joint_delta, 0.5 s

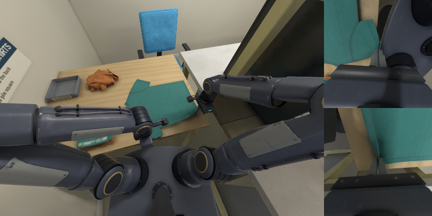R joints 8 7 8 124 -27 52 -83, 337 -247 36, 0 0 -100, 98 18 0, 5. L joints -30 9 27 136 -18 54 -10, 193 51 53, 0 0 -100, -99 -17 0, 2. Torso joints 386. Base. Head -5 58. Camera 40 -6 585, 53 -5 -85, -9 -100 0

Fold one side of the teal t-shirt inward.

R495502505472511537494502 L521461496436533590431498 B500500500
